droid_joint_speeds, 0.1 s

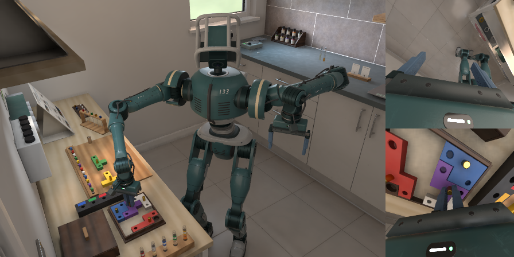R joints 85 35 -109 74 -88 68 34, 543 -230 46, 0 0 -100, 10 -100 0, 12. L joints -1 116 17 113 120 -93 28, 345 380 355, 0 0 -100, 0 -100 0, 110. Torso joints 380. Base. Camera 1339 466 1013, -78 -36 -51, -40 92 -4

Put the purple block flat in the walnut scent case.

[0.00, 0.00, 0.00, 0.00, 0.00, 0.00, 0.00, 0.76, 0.00, 0.00, 0.00, 0.00, 0.00, 0.00, 0.00, 0.00, 0.000, 0.000, 0.000, 0.00]
